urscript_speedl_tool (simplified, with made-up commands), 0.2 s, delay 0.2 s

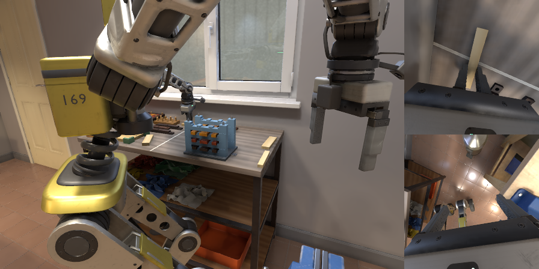R 235 171 389, 0 100 0, 21 0 -98, 110. L -84 383 1319, 4 99 15, -31 15 -94, 19. Base. Camera 402, -1 33 94, 100 4 0

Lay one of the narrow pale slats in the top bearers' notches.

right: speedl(in_tool([0.000, 0.000, 0.000, 0.00, 0.00, 0.00]), a=5)
right: rq_move(0)
left: speedl(in_tool([0.025, 0.013, -0.147, 0.01, -0.01, -0.12]), a=5)
left: rq_move(255)
set_base([0.000, 0.000, 0.00])
